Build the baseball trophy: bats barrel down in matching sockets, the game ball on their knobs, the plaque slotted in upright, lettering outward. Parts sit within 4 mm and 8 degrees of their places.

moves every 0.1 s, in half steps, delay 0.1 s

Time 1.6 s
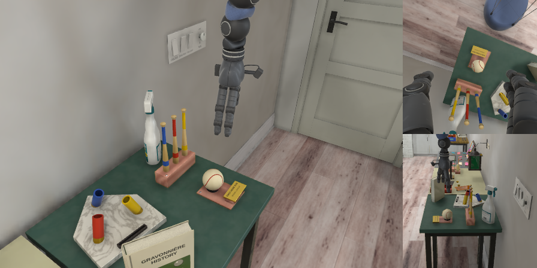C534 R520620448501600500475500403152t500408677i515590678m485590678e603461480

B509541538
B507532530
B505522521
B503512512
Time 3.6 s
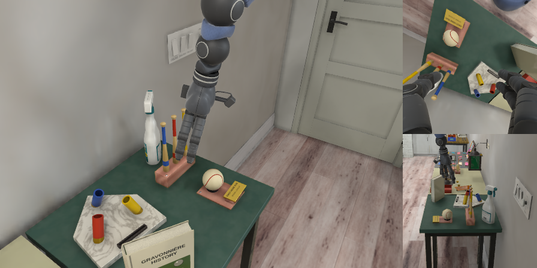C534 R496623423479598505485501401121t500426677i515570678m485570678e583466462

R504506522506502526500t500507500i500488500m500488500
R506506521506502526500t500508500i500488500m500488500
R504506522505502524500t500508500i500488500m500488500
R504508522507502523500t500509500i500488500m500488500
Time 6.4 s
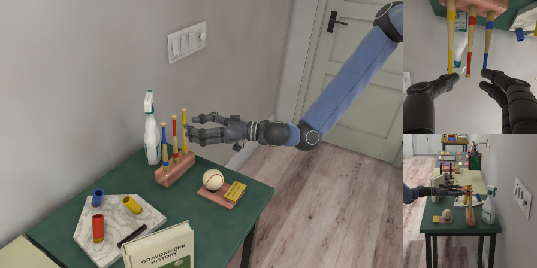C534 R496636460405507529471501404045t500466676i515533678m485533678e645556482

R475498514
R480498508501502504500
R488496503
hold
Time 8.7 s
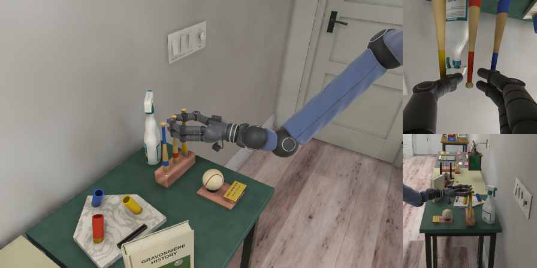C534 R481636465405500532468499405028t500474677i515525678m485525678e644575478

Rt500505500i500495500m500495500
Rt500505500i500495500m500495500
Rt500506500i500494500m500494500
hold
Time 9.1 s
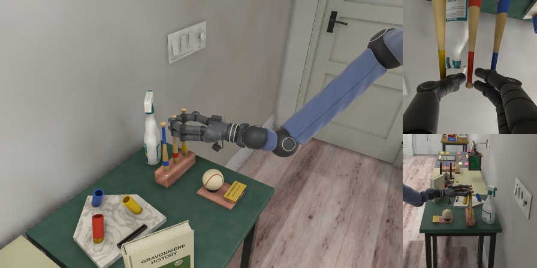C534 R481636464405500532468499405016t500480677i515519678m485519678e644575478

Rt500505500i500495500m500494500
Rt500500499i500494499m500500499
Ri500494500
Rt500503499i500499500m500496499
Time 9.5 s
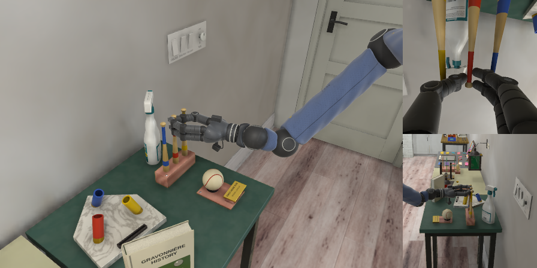C534 R481636465405500532468500405009t500483677i515513678m485517679e644575478

R501492497t500513495i500494497m500489497
R501476497t500522491i500488494m500483494
R503456497t500527487i500482491m500478491
R501432497
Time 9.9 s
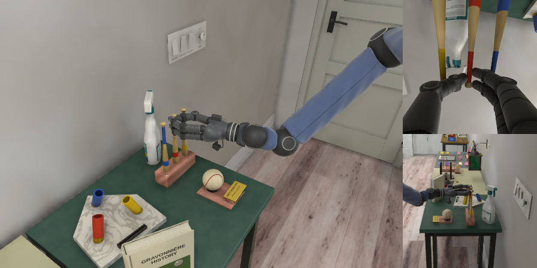C534 R481634465405500532468499405007t500485677i515512678m485515679e644573478

R497418499
R482426498498496501500
R463448500494492502500
R438476501491488504500
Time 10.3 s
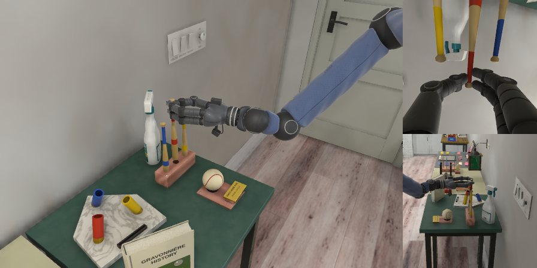C534 R480619465405500531469499405006t500485676i515512678m485515679e642560482

R421496495489484504500
R418504472486480503500
R423502447484478504500
R434494425483478505500
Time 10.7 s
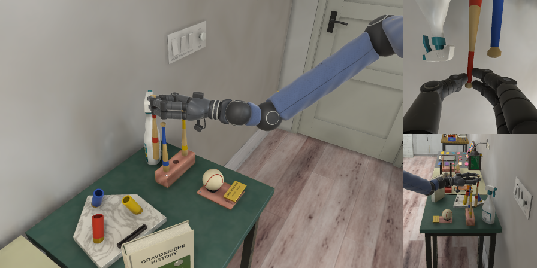C534 R463617463402500520480490403006t500485676i515512678m485515679e639568480

R446490412484478504500
R452488405484478504500
R450488406483476505500e465550482
R447486409483476505500t500524488m500478490e458550480
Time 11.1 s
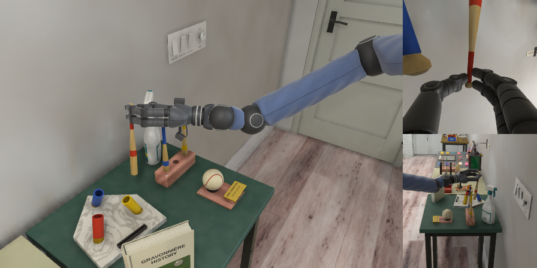C534 R450616445400497505495478403006t500485676i515512678m485515679e633582476

R446488412483476507500e456554477
R449496419483476507500
R454502428484478504500
R470516445490486502500
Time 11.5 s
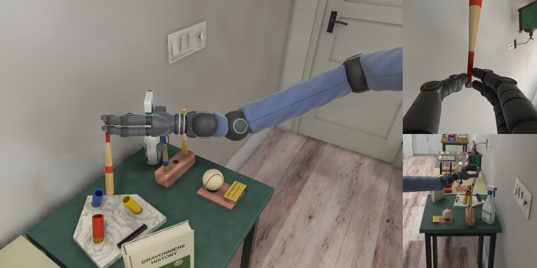C534 R438615427401492489513465407006t500485676i515512678m485515678e623594471

R488524464496492501500
R499518481
hold
hold
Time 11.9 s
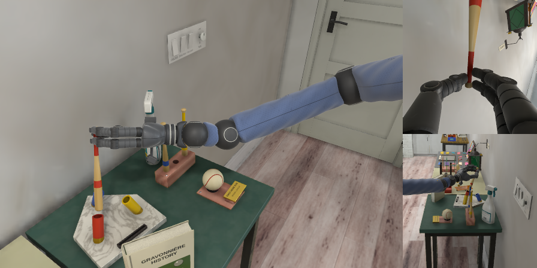C534 R433619419402490483520461410006t500485676i515512678m485515678e619601467

hold
R502498495498500501500
R503502492496500501500
R504506490
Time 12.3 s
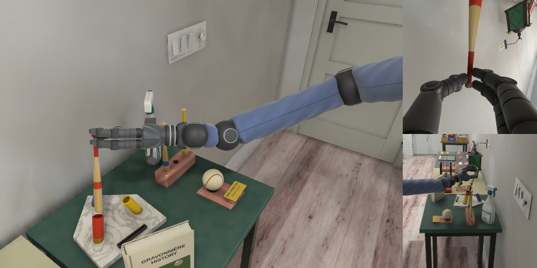C534 R433619418402490482520460410006t500485676i515512678m485515678e619601467

R503506492
R501504493
R502504495
R501506493
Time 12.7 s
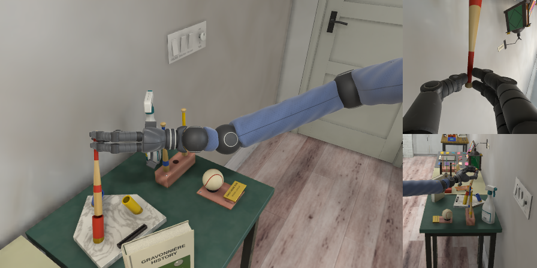C534 R434621417402490482520460411006t500485676i515512678m485515678e619603466

R501508493m500477489
R501504493
hold
hold
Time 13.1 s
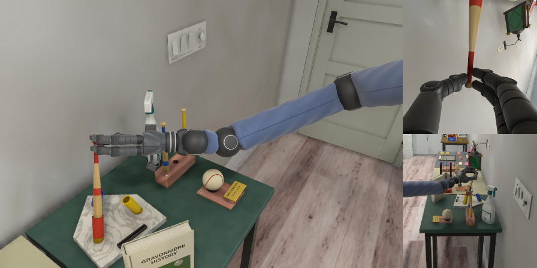C534 R434623416402490482520460411005t500485676i515512678m485515678e619604465

hold
R501510491
R500522485
R501532480
R503534480
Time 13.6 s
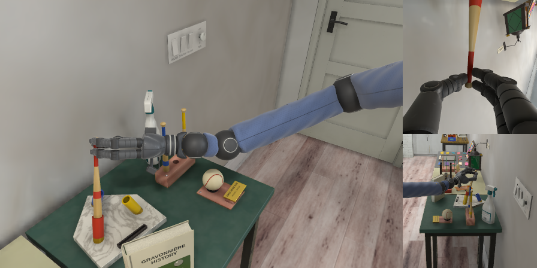C534 R433626415402490482520460411005t500485676i515512678m485515678e618607464

R503532480
R502526484
R502518488
R501510491498502501500
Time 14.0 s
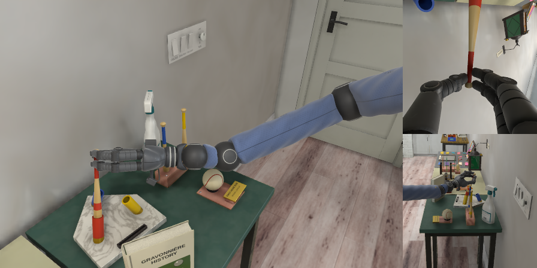C534 R433633411402490482520460411005t500485676i515512678m485515678e618612460

R502502495
R503498497500500500500
hold
hold
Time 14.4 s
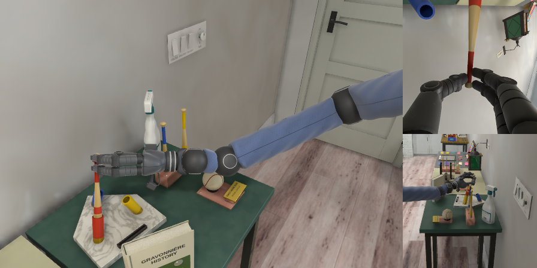C534 R434635410402489483520460411005t500485676i515512678m485515678e618613459

Rt500518492i500487494m500482492
Rt500506498i500495499m500494498
Rt500499500i500501500m500501500
R501496497t500498500i500502500m500502500
Rt500497500i500503500m500503500
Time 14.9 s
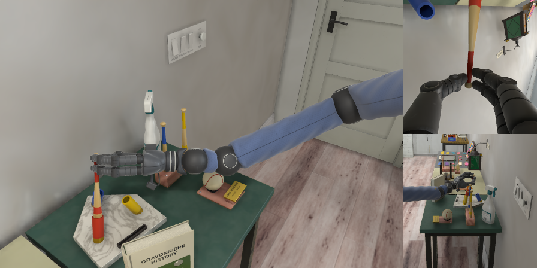C534 R434635410402489483520460411008t500484677i515512678m485516679e618613459

Rt500497500i500504500m500504500
hold
Ri500504500m500501500
hold
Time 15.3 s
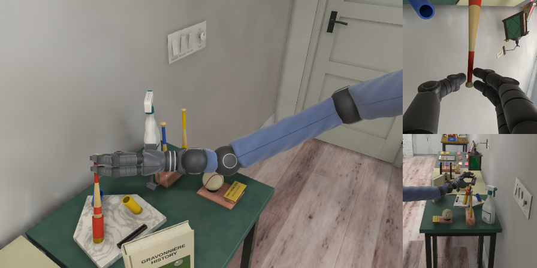C534 R433635410402489483520459411015t500480677i515516678m485520679e618613459

hold
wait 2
R520498501t500493500i500508500m500506500
R543500506t500485500i500515500m500514500
R570502513502502499500e548468524
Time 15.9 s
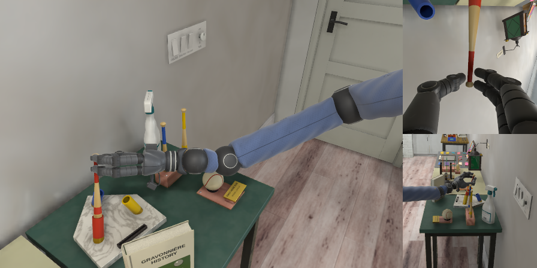C534 R435635410402489483520459411019t500479677i515520678m485520679e619613459

R588504521504508499500t500491499m500509499e559458528
R592502532509516496500
R590498542513522495500
R582496549515528494500
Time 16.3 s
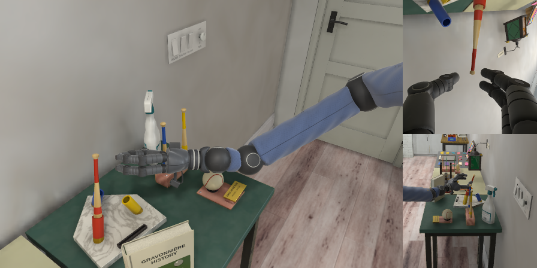C534 R452636416401492489513462408045t500465677i515533678m485533678e631604466

R578496555517532493500
R576494560517532493500
R576494567517532493500
R574496572515532494500
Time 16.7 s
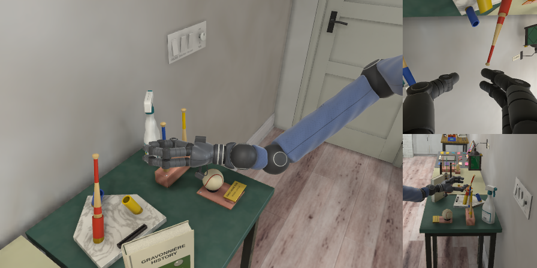C534 R469636429400498509492473404046t500465676i515534678m485533678e642594470

R570496573515530494500e527472509
R570498573517530493500e523476508
R568496574517532493500e523486504
R567496577515532494500e521494498
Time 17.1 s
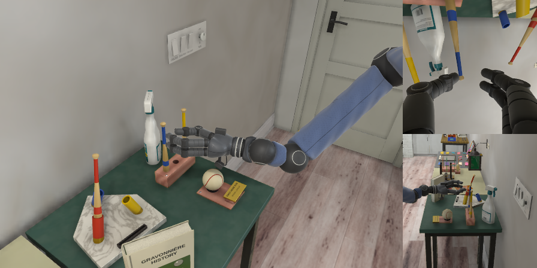C534 R485636445405502530470485406046t500465676i515534678m485533678e649586473

R563496576515532494500e517500495
R544498573515528494500e510508494
R522498567511524496500e503516492
R498496550508516499500e495518493
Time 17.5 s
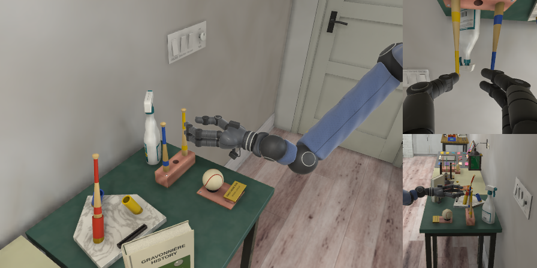C534 R498636462413502549451498413046t500465676i515534678m485533678e653584473

R483496533504510500500
R485496517
hold
hold
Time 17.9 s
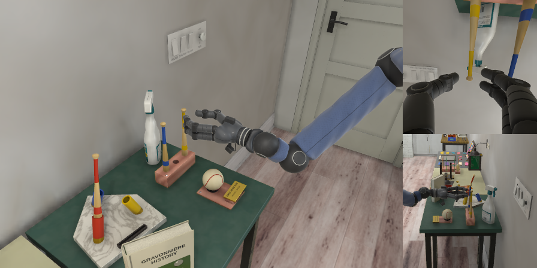C534 R496636471417501556444501417046t500465676i515534678m485533678e651587472

hold
R490496506t500504500i500495500m500497500
R475496514498498501500m500496500
R472496516t500504500i500495500m500496500
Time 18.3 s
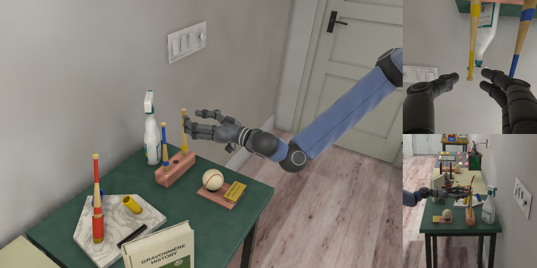C534 R495636472417501556444501417045t500465676i515533678m485533678e651588472

R475496514t500504500i500495500m500496500
R484496509t500504500i500495500m500496500
R491494504t500504500i500495500m500496500
R498496501t500504500i500495500m500496500
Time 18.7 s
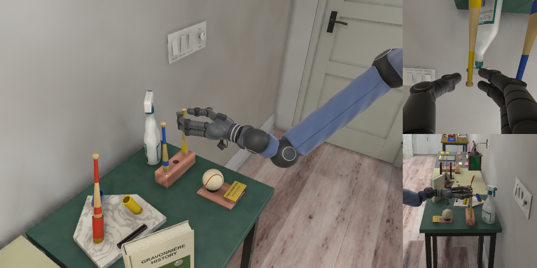C534 R489636475417501556444500417034t500471676i515527678m485528678e649588472

Rt500504500i500495500m500496500
Rt500504500i500495500m500496500
R501496497t500504500i500495500m500496500
Rt500504501i500495500m500496501
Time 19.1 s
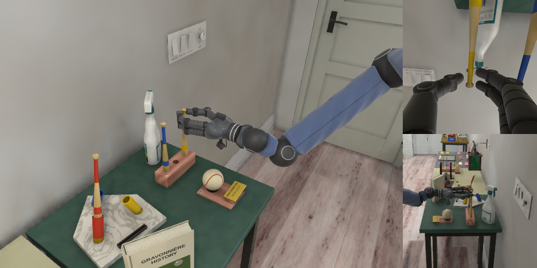C534 R489636476417501555445500417024t500476676i515521678m485523678e649588472

Rt500504501i500495500m500496501
Rt500505500i500495500m500496500
Rt500506500i500495500m500494500
Rt500506500i500494500m500494500
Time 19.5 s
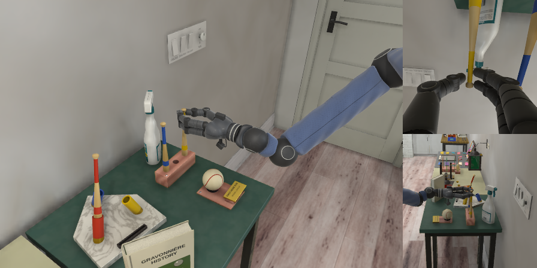C534 R489636476417501555445500417014t500480677i515515678m485519678e649588472

Rt500502500i500494500m500495500
Rt500505497i500496498m500496498
Rt500515493i500490495m500490495
R501492497t500524488i500484491m500484492
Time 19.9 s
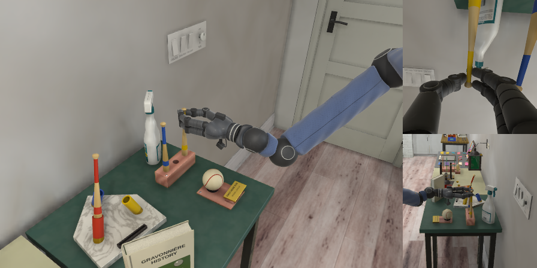C534 R489636476417501555445500417009t500482677i515512679m485515679e649588472

R501474497t500525487i500482491m500482492
R503452497
R502430495t500524488i500482492
R498416490500498500500
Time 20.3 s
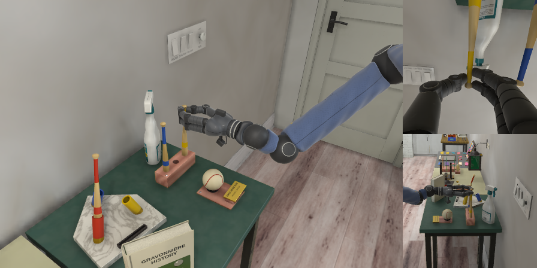C534 R489631476417501555445500417006t500485676i515511678m485515677e649584474

R491426467503496497500
R485448441504496494500
R477474416505496491500e487540488
R471490400506494489500
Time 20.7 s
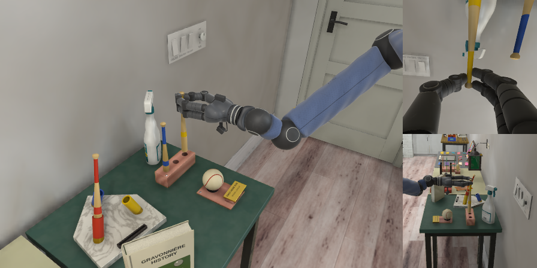C534 R487617469416503554446503416006t500485676i515511678m485515678e647576477

R463498396508492488500
R455502397509490490500
R444500404509490490500
R438498409508490488500
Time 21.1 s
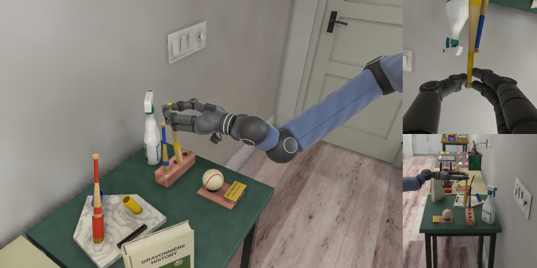C534 R478616448414507550451512413006t500485676i515511678m485515678e641596469

R429496414506490489500e437562465
R425494420506490489500e428554466
R424492423506490489500e426548465
R424490423506490489500e422542462
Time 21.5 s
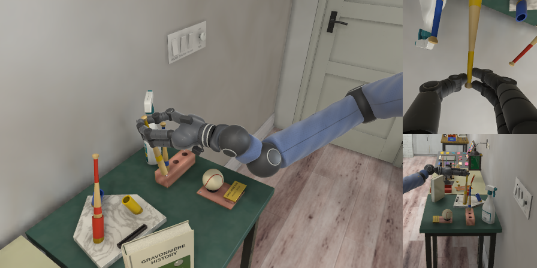C534 R462616429411512545458521412006t500485676i515511678m485515678e627615459

R425488420506492489500e419538459
R426488417506492489500
R428486417508492488500
R431486418506490489500
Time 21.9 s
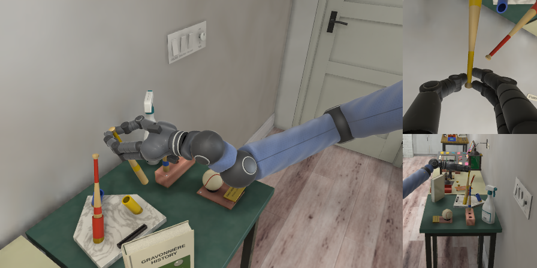C534 R445615412410518540465528411006t500485676i515511678m485515678e607626447

R441492427505492491500
R453502437505494491500
R476514460504494494500
R495520483
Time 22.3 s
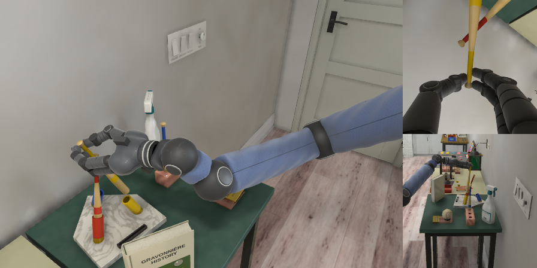C534 R431615396410523537472535410006t500485676i515511678m485515678e590632436

R504514494
hold
hold
hold
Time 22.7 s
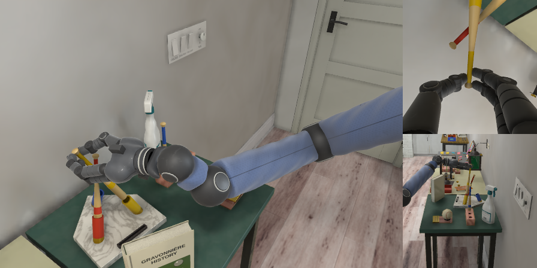C534 R430618394409523535474536410006t500485676i515511678m485515678e591633435

R492500507495504493500
R485504517492506490500
R492506512495504493500
R503508503
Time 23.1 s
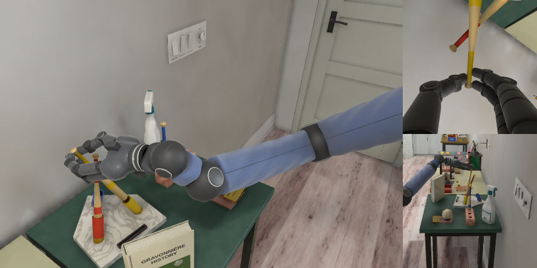C534 R428619397411528537473534410006t500485676i515511678m485515677e589632435

R509510501
R509510501
hold
hold
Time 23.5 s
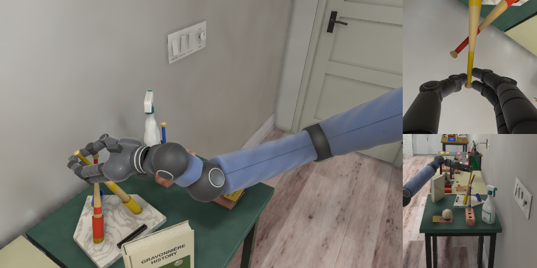C534 R429622398412529537473534410006t500485676i515511678m485515677e591633435

hold
R508510499
R514522503
R517530506500500500500
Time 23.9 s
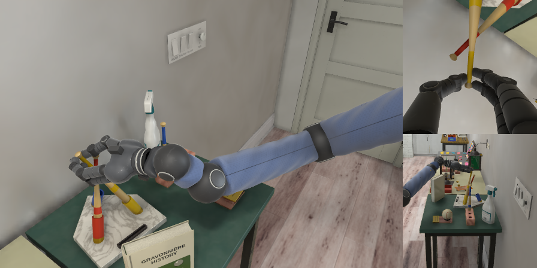C534 R430624398412529537473533410006t500485676i515511678m485515677e592633436

R517534506
R515532505
R512526504
R512518502
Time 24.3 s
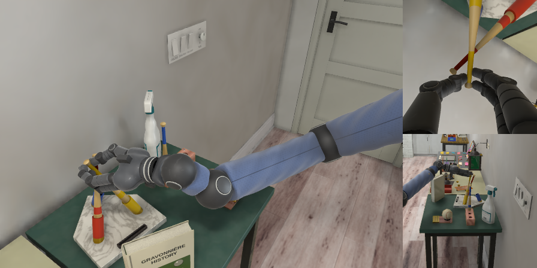C534 R433631400412529537473533410006t500485676i515511678m485515677e597634436

R509512501
hold
R504498499
hold
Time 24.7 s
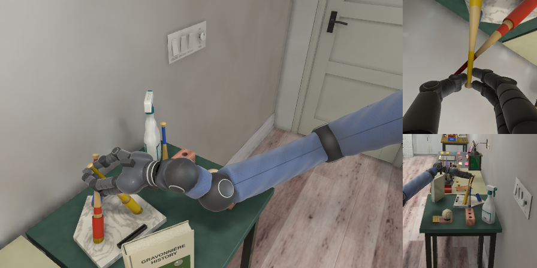C534 R434634401412529537473533410006t500485676i515511678m485515677e599634437

hold
Rt500518492i500486494m500486495
Rt500506497i500495498m500495498
Rt500499500i500501500m500501500
Rt500498500i500502500m500502500
Rt500497500i500503500m500503500
Rm500503500
Ri500502500
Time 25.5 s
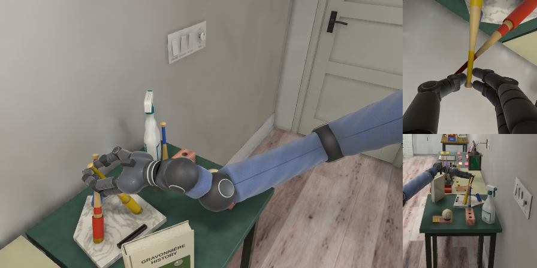C534 R434634401412529537473533410012t500481676i515514678m485517678e599634437

Ri500504500m500501500
hold
Ri500503500
Rt500499500
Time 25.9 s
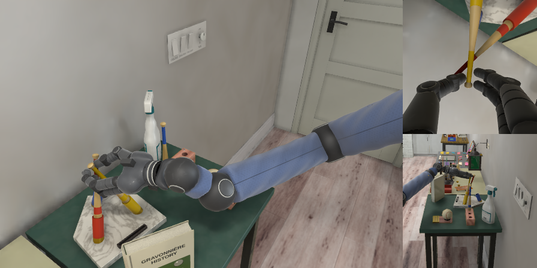C534 R434634401412529537473533410016t500480676i515518678m485519678e599634437

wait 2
R518490491t500491500i500509500m500509500
R539484484t500485500i500515500m500515500
R558480483498498501500t500487500
R569480490497496503500e548480535
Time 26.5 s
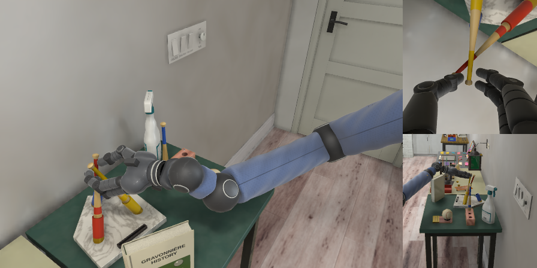C534 R438633399412529537473533410030t500473676i515525678m485525678e601634438

R569488516496492506500m500503500e573450565
R561498540495488509500e594418590
R555504556491486510500e598394601
R550510560489484511500e589382598
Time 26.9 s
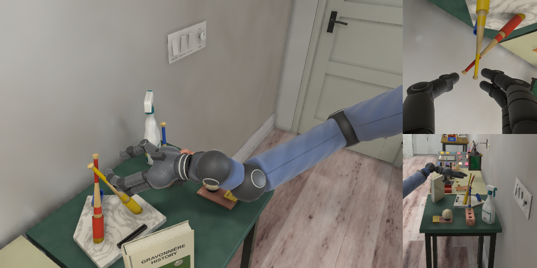C534 R452631403409527531477529407046t500465676i515533678m485533678e616625450

R547510563491482510500
R552510565491480510500
R558510565489480511500
R568510568488480513500
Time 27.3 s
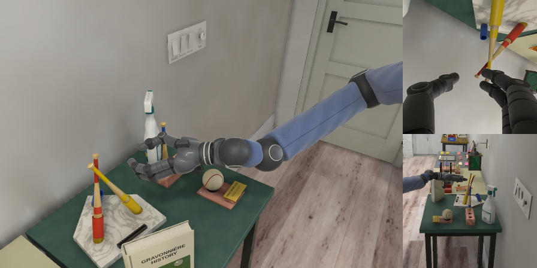C534 R462633416404521518487521403046t500465676i515534678m485533678e634599468

R572508573488480513500
R568506578488478513500
R561504583488478513500
R553502589488480513500
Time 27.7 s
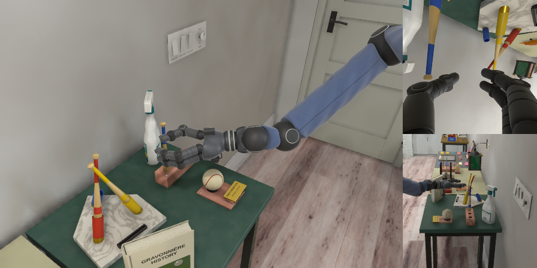C534 R477636432401513500501510401046t500465676i515534678m485533678e644569480

R545498592490482513500
R527496580492484512500
R510496563494488511500
R489496537495492509500
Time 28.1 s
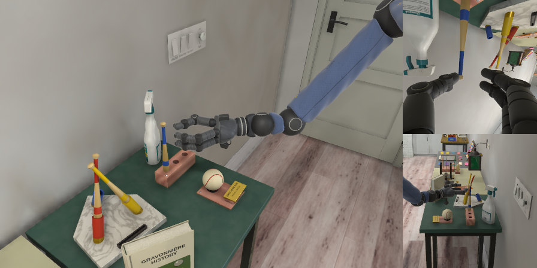C534 R487636451401504485515503401046t500465676i515534678m485533678e644552483

R474496515
R477496501
hold
hold
